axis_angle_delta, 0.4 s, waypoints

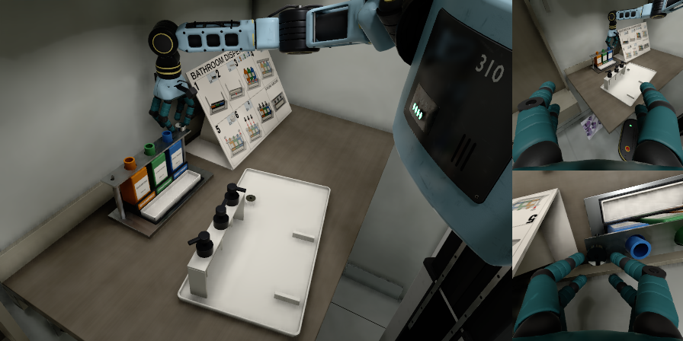R 509 -489 1012, 0 0 -100, 68 73 0, 34, tips 19 -25 131, 19 25 131, -19 24 131, -19 -24 131. L 326 283 1238, 37 -85 -37, -93 -37 -8, 112, tips 19 66 131, 19 -66 131, -19 -66 131, -19 66 131. Base. Camera 374 332 1506, -9 -77 -63, -100 7 5

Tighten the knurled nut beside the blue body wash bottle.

right position: 0.4 0.6 0.0; rotation: 0.00 0.00 1.00 22.9; gripper: 3.5; thumb: 0.0 -0.1 0.0; index: 0.0 0.0 0.0; middle: 0.0 0.1 0.0; ring: 0.0 -0.1 0.0
left position: 0.0 0.0 0.0; rotation: -0.63 -0.78 0.04 0.1
base: 0.0 0.0 0.0
